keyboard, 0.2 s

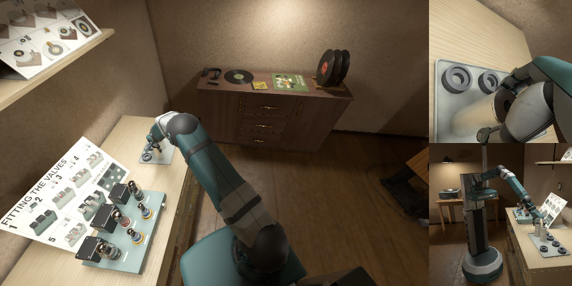R -331 782 654, 6 100 6, -70 0 72, 55, tips 15 13 124, 21 83 126, 4 82 125. Base. Camera 1704, 0 75 66, 100 0 0

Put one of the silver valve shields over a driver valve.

> f4 x7 thumb 0 2 0 index 0 -4 0 middle 0 -4 0
